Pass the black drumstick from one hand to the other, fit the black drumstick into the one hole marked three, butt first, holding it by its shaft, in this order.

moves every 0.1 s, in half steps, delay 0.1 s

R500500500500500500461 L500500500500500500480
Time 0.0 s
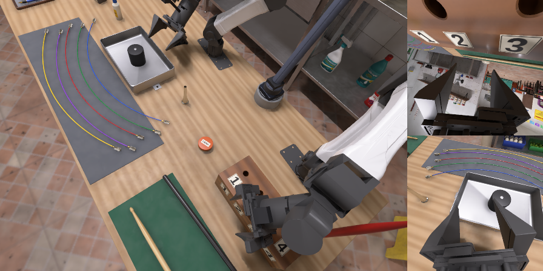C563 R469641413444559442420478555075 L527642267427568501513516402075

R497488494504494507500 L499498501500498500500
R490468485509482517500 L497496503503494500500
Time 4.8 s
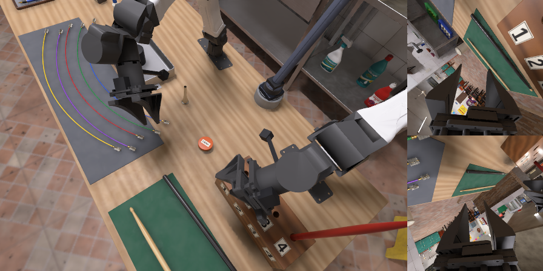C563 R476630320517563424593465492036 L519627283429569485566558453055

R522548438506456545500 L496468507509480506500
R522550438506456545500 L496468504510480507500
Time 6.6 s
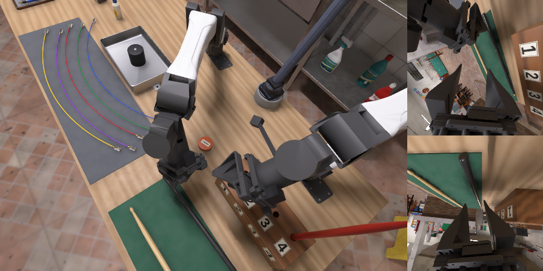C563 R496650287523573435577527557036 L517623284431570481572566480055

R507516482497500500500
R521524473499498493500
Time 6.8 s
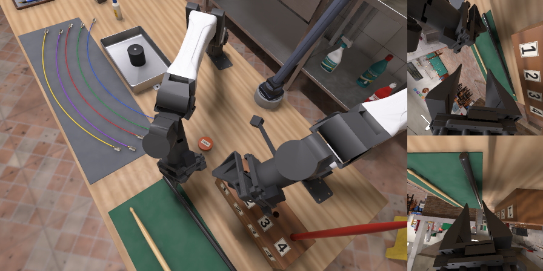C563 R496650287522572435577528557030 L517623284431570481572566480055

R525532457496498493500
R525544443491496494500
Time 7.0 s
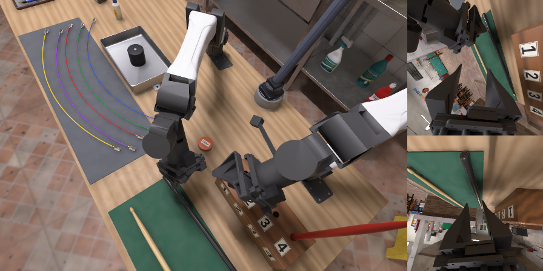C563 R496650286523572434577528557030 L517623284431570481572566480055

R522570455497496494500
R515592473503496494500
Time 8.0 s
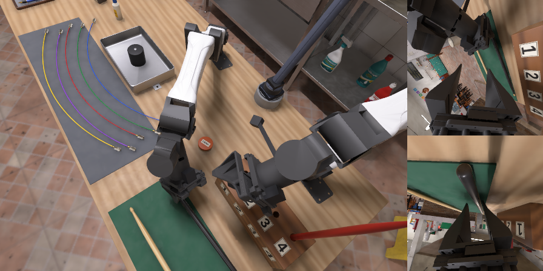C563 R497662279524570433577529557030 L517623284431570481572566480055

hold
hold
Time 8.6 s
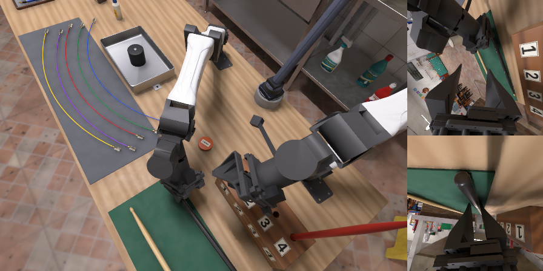C563 R497663279524571433577528558019 L517623284431570481572566480055

hold
hold
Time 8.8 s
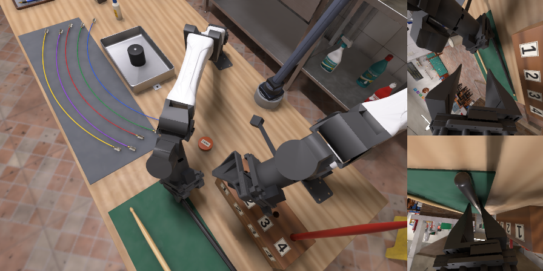C563 R497663279525570433577528558019 L517623284431570481572566480055

R503552506506500497481
hold
hold
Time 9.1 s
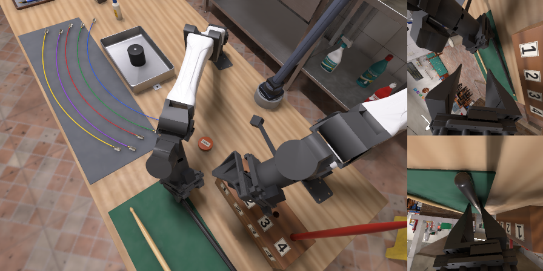C563 R497663279525570433577527558017 L517623284431570481572566480055

hold
R502526513 L503476497503494506500
R502480521503500497500 L507468487509488508500
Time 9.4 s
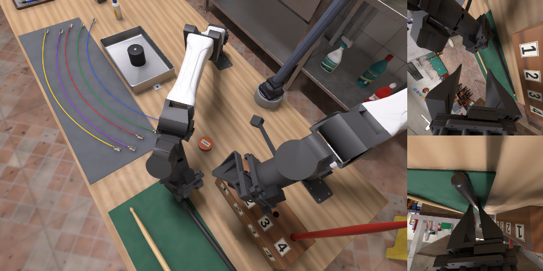C563 R497663279525570433577528558013 L517623284431570481572566480055

R503432531500500492500 L511458477514480511500
R509384542497502483500 L517446472520472514500
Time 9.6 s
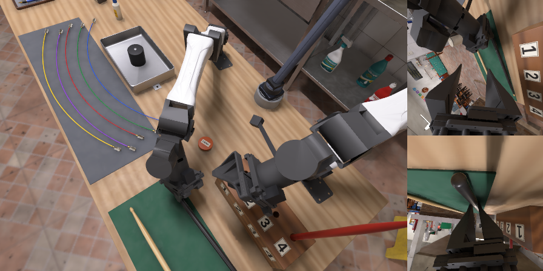C563 R497663279525570433577528558013 L517623284431570480572567482055

R510340544487502473500 L513442476521468515500
R513302532471504463500 L503444491521468515500
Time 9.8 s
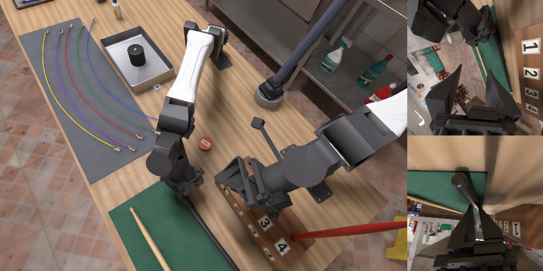C563 R497661282526571435578525558013 L519621280431569478572568489055

R514288523462504459500 L487462507521470513500
R519304518459504459500 L470484516524470510500
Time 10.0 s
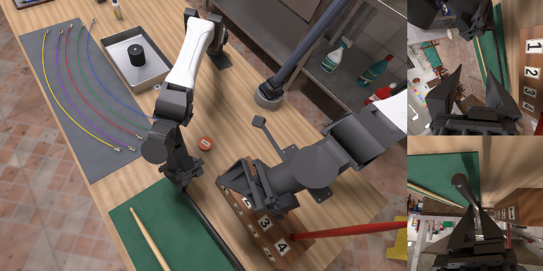C563 R497650285530567432580522556013 L519618280430568476570571497055

R523336514462502462500 L462502519521472507500
R527374515470498465500 L461512517520476506500
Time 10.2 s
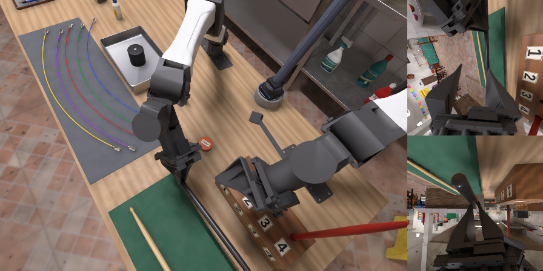C563 R497637287533558425583520552013 L517617281430568476569572504055

R527406513479498470500 L465516507516478504500
L476518499
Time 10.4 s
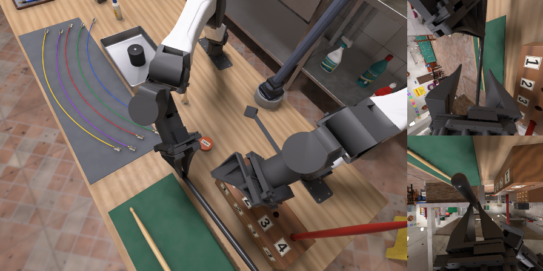C563 R499630288537551422585516551013 L515617284430568477568573509055

L484516496
hold
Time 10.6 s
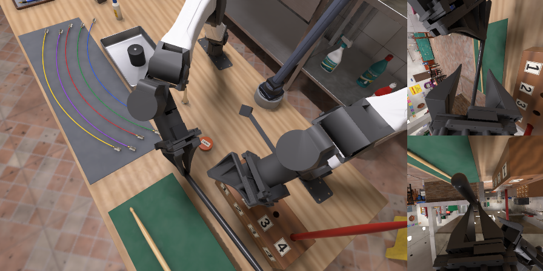C563 R500629288539549422585513551013 L513618284431568476567573513055

hold
R501452504487498499500 L481532482503500503500
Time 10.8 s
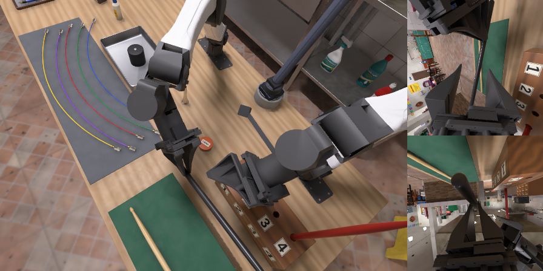C563 R500629288539548422586512550013 L513617284431568475566573515055

R499454504489498500500 L470552468503506506500
R499456504 L461572454
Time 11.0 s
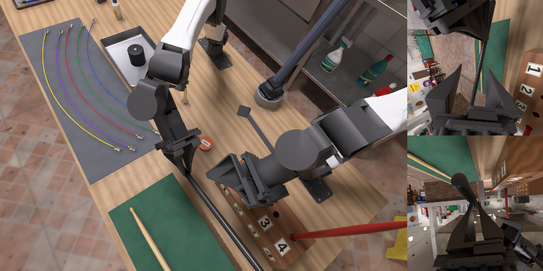C563 R500629288540548422586511550013 L512618283430567475566574515055

R499454504 L457580449504508504500
L453558457500508508500
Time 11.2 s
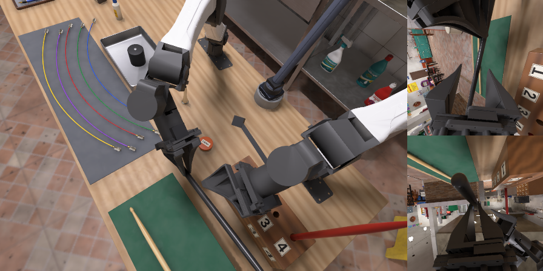C563 R500629288540548422586511550013 L510624279431569476567572518055

L454532464
L463512475496508513500
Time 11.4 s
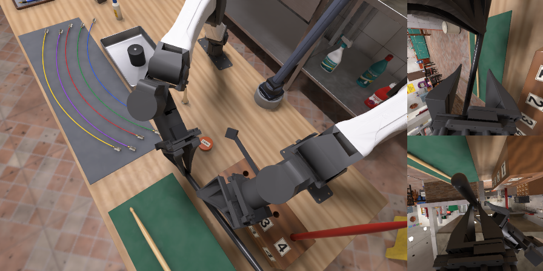C563 R500629288539548422586511550013 L508630276432569478567572518055

hold
hold
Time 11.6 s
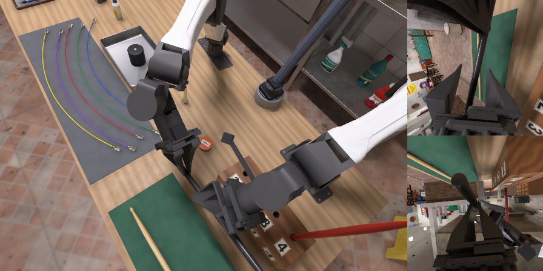C563 R500629288539548422586511550013 L505630274430567478565574517055

hold
L494506497499504501460
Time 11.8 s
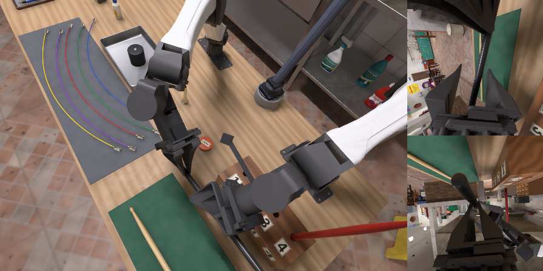C563 R500629288539548422586511550013 L504629274428566478564575516055

L497508497499504501460
L497510497500504500460
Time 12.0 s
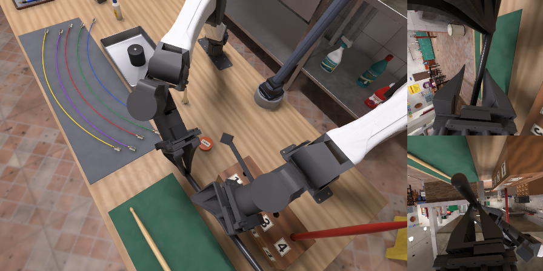C563 R500629288539548422586512550013 L504629274428566478564575516030

R506460506492498500500
hold
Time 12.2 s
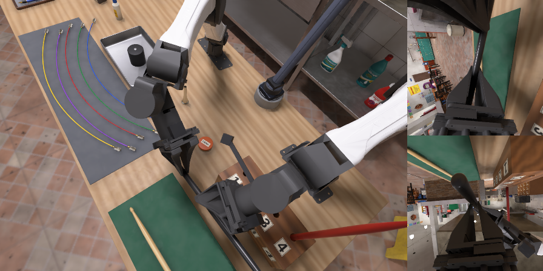C563 R499628288539547421586513550013 L504630274428566478564575515013

hold
R507462507492498500532
hold
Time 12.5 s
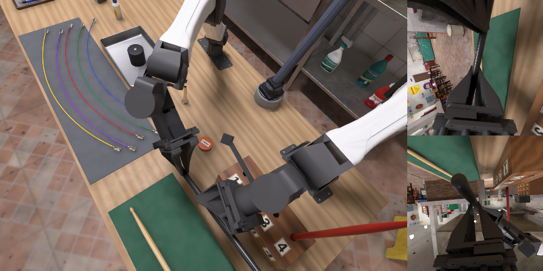C563 R499628288539547421586513550013 L504630274428566478564575514013

hold
R506462506
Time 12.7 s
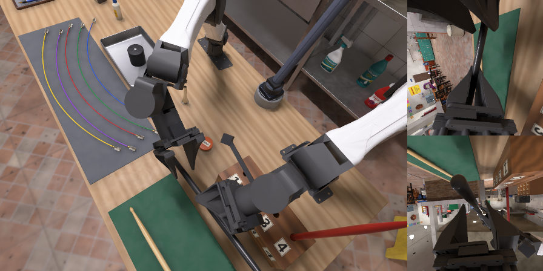C563 R499628288539548421586512550045 L504630274428566478564575514013

R506458506
R503444508
R500428511490498501500 L499500496499500501500
R497416517493502504500 L513478493486500497500
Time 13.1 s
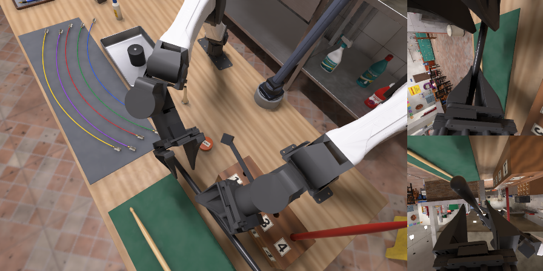C563 R499628288539548421586512550045 L504630274428566478564575514013

R495408523497506506500 L530454490472500492500
R500404528501510507500 L548434488457500486500
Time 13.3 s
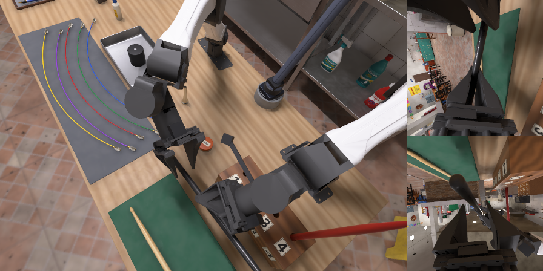C563 R499627289539548421586512550045 L505630274428566478565575514013

R506412534506512508500 L559410485446502483500
R513424538509516508500 L562396488440504483500
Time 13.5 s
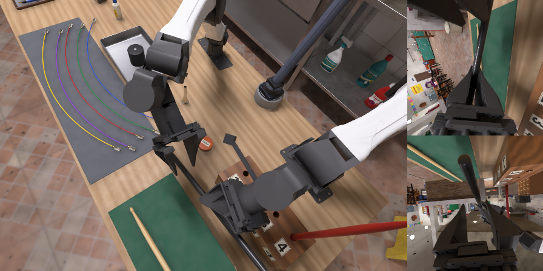C563 R499623289538549421586512549045 L508628273431567473568573509013

R516434541511518508500 L568402491439504479500
R523440539510518507500 L573418494439502474500
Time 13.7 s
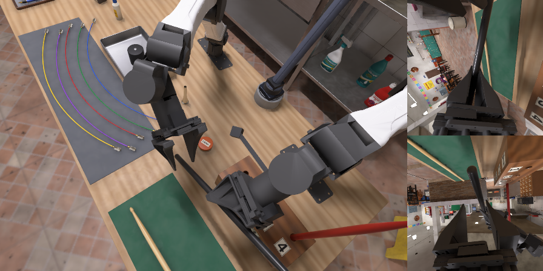C563 R499620291535551421587513547045 L511619273431564465568573498013

R523438537510516507500 L578428495440502469500
R519434535507518507500 L582432497440500467500
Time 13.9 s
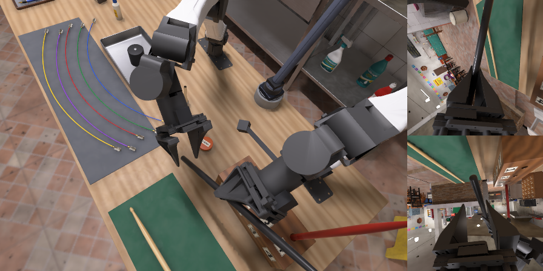C563 R501619293533554423588512545045 L515614273434562458571569488013

R512430534504518507500 L585432494442500465500
R509432534503516508500 L590434494442498465500
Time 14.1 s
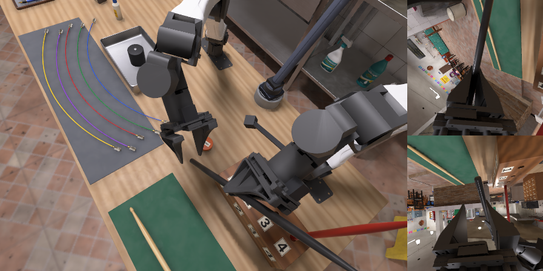C563 R503618294530557424589512544045 L519609274437560451575562479013

R509436534501516507500 L596440491443498464500
R507440530500514506500 L603448489445496462500
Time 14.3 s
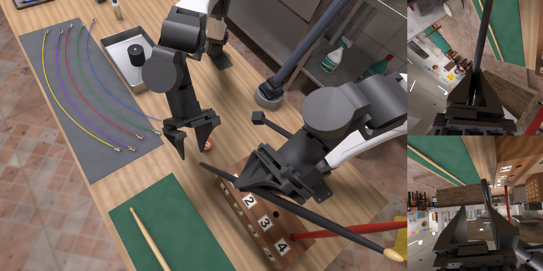C563 R504616296527559424590512542045 L523605274440558444579555471013

R507446527500512506500 L607454485445496459500
L612458478446494458500
